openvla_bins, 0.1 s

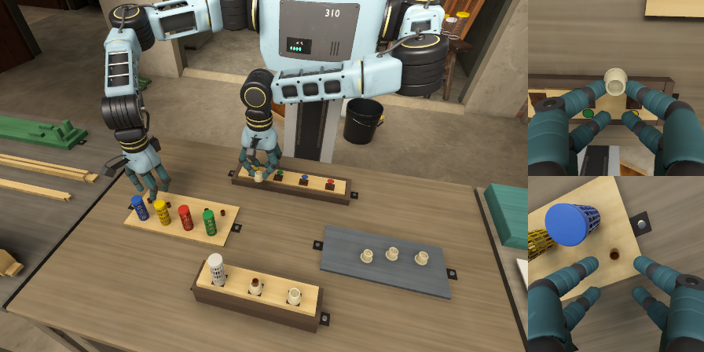R -286 28 768, 1 72 69, -80 -41 44, 34, tips 19 -25 131, 19 25 131, -19 25 131, -19 -25 131. L -9 -21 780, 1 73 69, -97 -16 18, 15, tips 19 15 131, 19 -16 131, -19 -13 130, -19 14 130. Base. Camera 598, -1 -72 -69

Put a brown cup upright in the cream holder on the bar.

128 128 128 128 128 128 78 128 128 128 128 128 128 128 128 128 128 128 128 126 126 133 128 128 128 0 128 128 128 128 128 128 128 128 128 128 128 128 128 128 128
